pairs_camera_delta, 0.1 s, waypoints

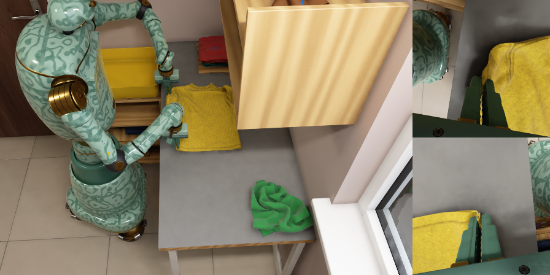R -132 33 1718, 0 63 78, -100 4 -3, 4. L -182 -224 1888, 1 62 79, 100 -5 3, 5. Base. Camera 2193, 0 -62 -78

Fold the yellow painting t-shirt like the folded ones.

R: position x=+17 y=-9 z=-10 rotation rx=+0.2 ry=-0.6 rz=+0.1 grip=+2 | L: position x=+35 y=-20 z=-20 rotation rx=-0.1 ry=+0.1 rz=+0.2 grip=+2 | base forward=+0 left=+0 turn_left=+0.0
